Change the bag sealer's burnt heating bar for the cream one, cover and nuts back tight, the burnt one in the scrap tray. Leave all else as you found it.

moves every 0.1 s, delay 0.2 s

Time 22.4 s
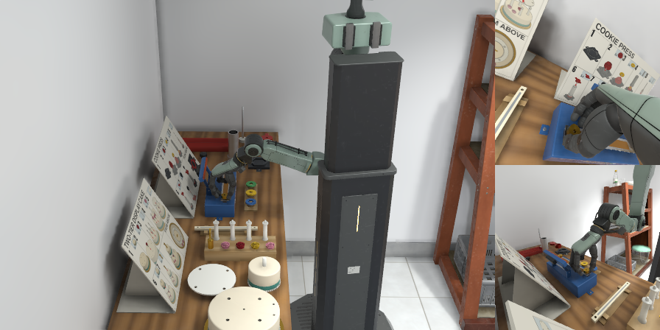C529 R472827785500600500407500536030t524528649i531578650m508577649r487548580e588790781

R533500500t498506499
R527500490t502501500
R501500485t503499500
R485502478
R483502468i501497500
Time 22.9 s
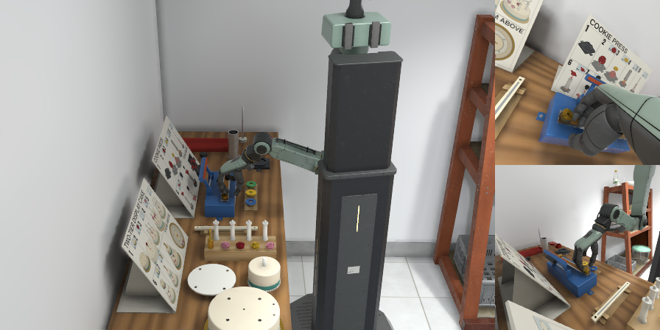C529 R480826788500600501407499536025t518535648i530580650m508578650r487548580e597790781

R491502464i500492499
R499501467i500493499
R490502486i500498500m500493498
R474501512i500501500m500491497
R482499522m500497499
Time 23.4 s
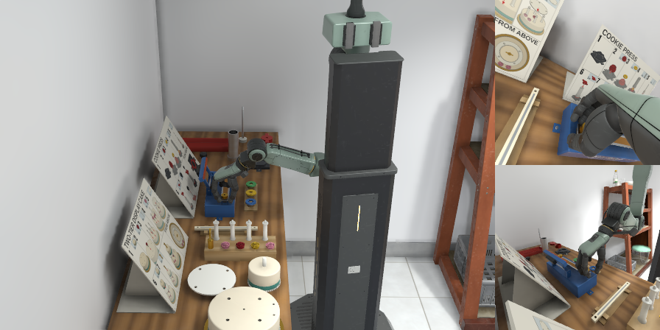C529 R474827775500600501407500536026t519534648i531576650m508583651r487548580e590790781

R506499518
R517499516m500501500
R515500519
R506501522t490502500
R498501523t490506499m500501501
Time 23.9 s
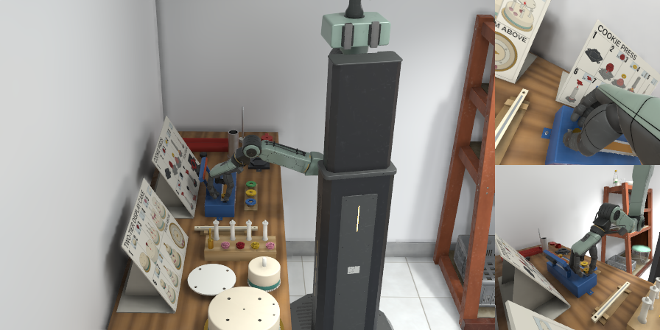C529 R471826783500600500407500536028t527530649i531578650m508577649r487548580e587790781

R511501513t494509498
R534501500t499505499
R534500495t502501500
R516500497t503499501
hold
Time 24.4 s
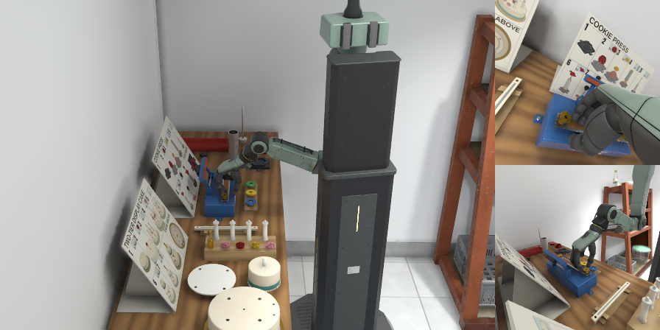C529 R480827790500600500407500536024t516536648i531578650m508579650r487548580e595790781

Rt502499500
hold
hold
R504500499
R504500499
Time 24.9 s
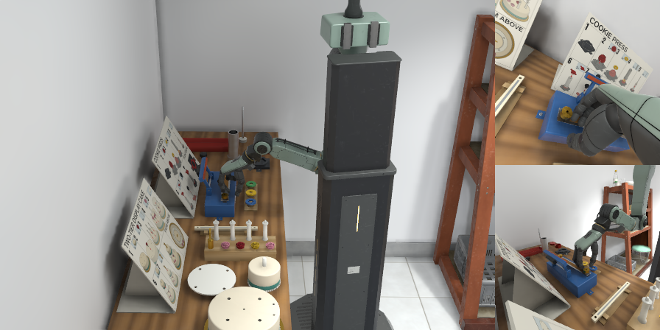C529 R481827789500600500407500536025t519534649i531578650m508578650r487548580e598790781

hold
hold
hold
hold
R493500493
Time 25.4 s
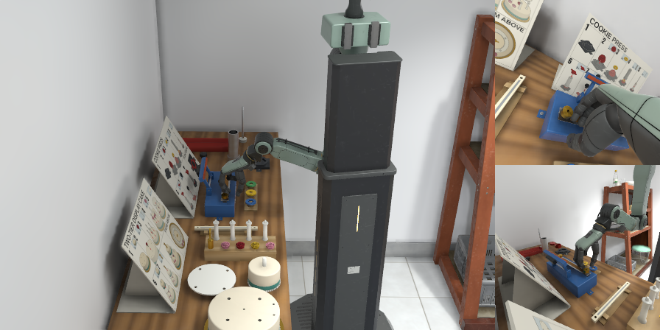C529 R481826789500600500407500536025t520534649i531578650m508579650r487548580e599790781

R484500485
R482500475
R486501465i502499500
R496501464i501494499
R499501471i500495499m500496498
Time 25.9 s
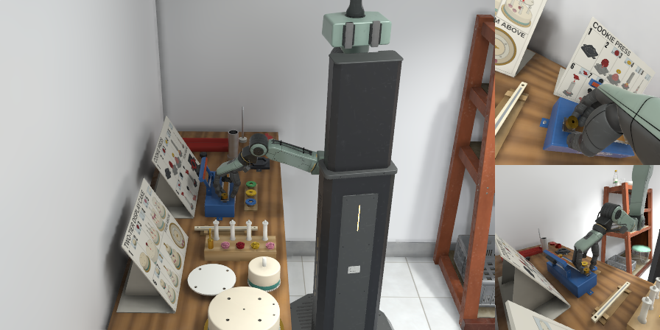C529 R476826783500600500407500537028t520534649i531584651m508579650r487548580e593790781

R487502494i500498500m500490497
R475500516
R488499521i500501500m500499500
R508500517
R515500515
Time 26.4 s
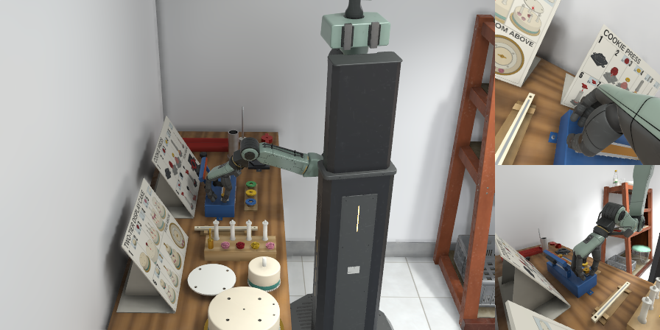C529 R467826778500600500407500536024t520534649i531577650m508577649r487548580e585790781

R512500519t495501500m500501500
R505501523t491503499
R501501522t491507498
R516501511t495509498
R534501498t499505499
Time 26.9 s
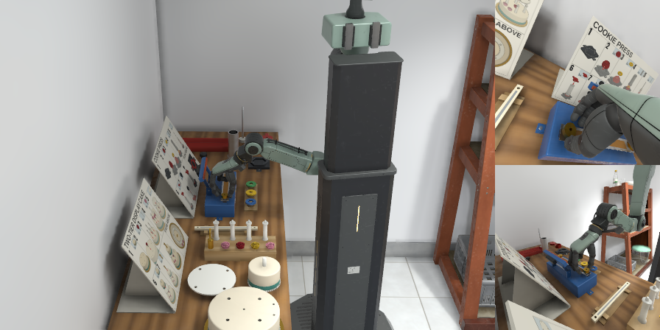C529 R472826788500600500407500536030t519529649i531578650m508578650r487548580e589790781

R522501488t502500500
R497500483t503498501
R485501476
R484502466i501495499
R494502464i500490498
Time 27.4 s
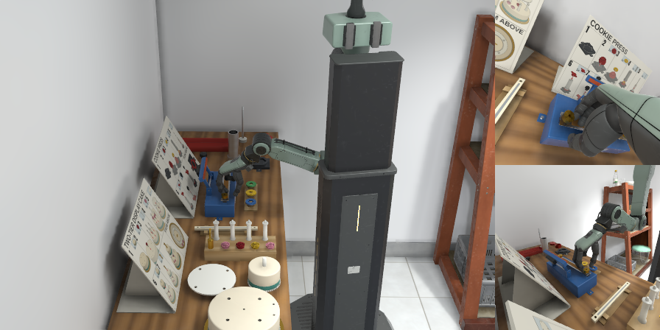C529 R478826786499600500407499537028t519534648i530585651m508578650r487548580e596790781

R499501470i499493499
R487502493i500499500m500490498
R474501516
R487499522i500502500m500499500
R508499517
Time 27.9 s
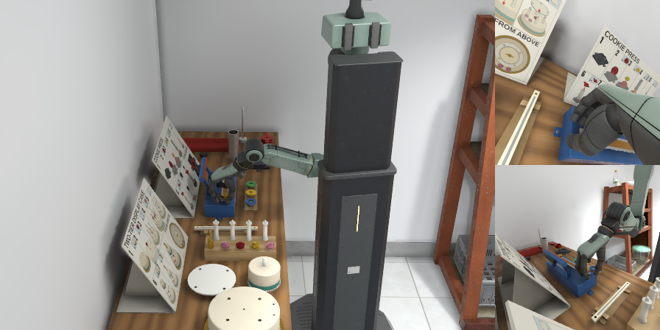C529 R470827776500600501407500536024t519534649i531576650m508578650r487548580e588790781

R516500515m500501500
R512500519
R503501522t494505498
R499501520t496507498
R516501509t498507498
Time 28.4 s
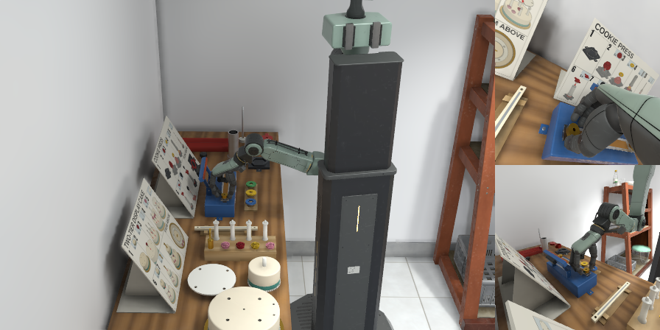C529 R472826786500600500407500536030t520529650i531578650m508578650r487548580e589790781

R535501497t500503500
R522500488t501500500
R496500485t502498501
R483502484
R483504483
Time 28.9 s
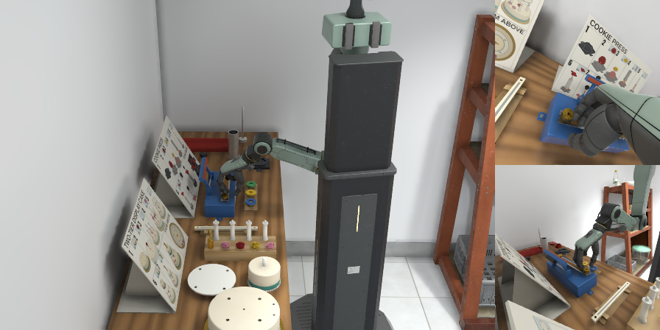C529 R480826788499600501407499537024t518535648i529579650m508578650r487548580e597790781

R490503485i501495499
hold
Ri500498500
Ri500500501
hold
